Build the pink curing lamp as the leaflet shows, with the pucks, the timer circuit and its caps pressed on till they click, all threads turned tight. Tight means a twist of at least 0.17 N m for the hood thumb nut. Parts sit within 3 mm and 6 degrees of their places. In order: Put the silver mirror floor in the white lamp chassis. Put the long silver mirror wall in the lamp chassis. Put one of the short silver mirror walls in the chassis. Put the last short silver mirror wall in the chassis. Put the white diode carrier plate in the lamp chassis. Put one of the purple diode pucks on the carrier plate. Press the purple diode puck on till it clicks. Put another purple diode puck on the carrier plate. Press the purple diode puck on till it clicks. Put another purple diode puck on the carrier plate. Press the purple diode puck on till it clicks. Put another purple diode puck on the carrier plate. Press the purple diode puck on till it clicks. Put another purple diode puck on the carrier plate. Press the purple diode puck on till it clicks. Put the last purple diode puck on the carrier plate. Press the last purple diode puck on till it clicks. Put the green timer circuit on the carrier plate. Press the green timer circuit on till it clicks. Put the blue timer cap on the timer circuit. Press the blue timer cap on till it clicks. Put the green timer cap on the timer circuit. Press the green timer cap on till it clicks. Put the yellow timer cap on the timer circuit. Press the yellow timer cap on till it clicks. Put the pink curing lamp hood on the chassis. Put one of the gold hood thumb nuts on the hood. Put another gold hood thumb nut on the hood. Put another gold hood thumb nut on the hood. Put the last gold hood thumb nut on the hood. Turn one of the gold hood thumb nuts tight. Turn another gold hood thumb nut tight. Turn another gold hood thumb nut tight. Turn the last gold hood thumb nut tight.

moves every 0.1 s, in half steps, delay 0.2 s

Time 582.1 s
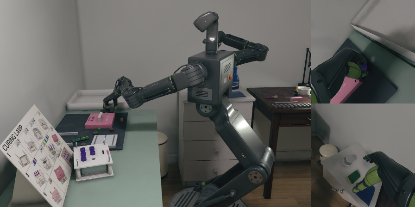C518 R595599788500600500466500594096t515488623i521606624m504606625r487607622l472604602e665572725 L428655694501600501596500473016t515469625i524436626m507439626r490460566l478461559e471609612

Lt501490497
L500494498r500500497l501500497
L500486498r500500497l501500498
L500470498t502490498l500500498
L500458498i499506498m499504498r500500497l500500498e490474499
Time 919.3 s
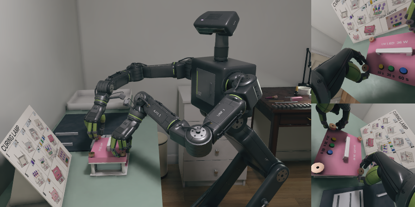C518 R433637558501600501465501406031t515523624i523570625m506570625r490541561l478540556e472584649 L464636518500600500579500561032t515477624i524430626m506430625r490459563l478460556e536607478

R502498500500420500500r500500502 L502498498502532500500e518490477
R504498500500410500500r500500502 L502496498500536500500r500501501
R504498498500408500500t500501500m500499500r500500502 L502496500500534500500t500499500i500501500r500501501
R504498498500424500500t501509498i500496499m500495498r500500501l500500499 L502498500500528500500t500492498i499505499m500503499r500501500l500500499
R504498500500446500500t500505500i500495500m500494500l500500501 L504498500500520502500t500495500i500506500m500505500l500499500
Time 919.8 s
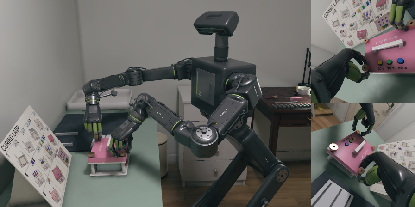C518 R433637558501600501535500406032t515523624i523570625m507570626r490540565l479539559e470588632 L464636518500600500593500537032t515477624i524430626m506429625r490459566l479461559e541605472

R502498502500472502500t500504500l500500501 L504498500500510502500t500496500m500509500l500500501
Rt499497501i500497501m500496501 Lt500503501i500504500m500503501r500500501l500500501
R502498502i500496500m500496500 Li500504500m500504500
Rt500502500i500499500m500499500l500500499 Lt500495499i500503499m500501499r500499500l500500499
Rt501514496i500495498m499494497r500500499l500500498 Lt501482495i499507497m500506497r500500497l500500498
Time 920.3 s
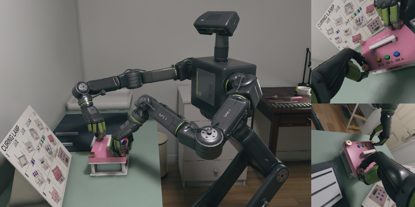C518 R433637558501600500564500423022t515527625i523565626m507564626r490540566l479539560e470587622 L464636518499600500597501525022t515474624i524437625m506436625r490460566l479461560e543605471

Rt502524492i499491496m499490495r500500497l501500497 Lt502473491i498512496m500510496l501500497
Rt502524492i499490496m499489495 Lt502481494i498509497m500507497r500500497
R504496500500504500500r500500497l501501497 Lr500500497l501499497
R504496500500516500500i498490497r500500497 Lt503481494i499510497m500507497r500500497
R504496500500534500500t502523492m500489496l500500498e494500542 Lt503480494r500500497l500500498
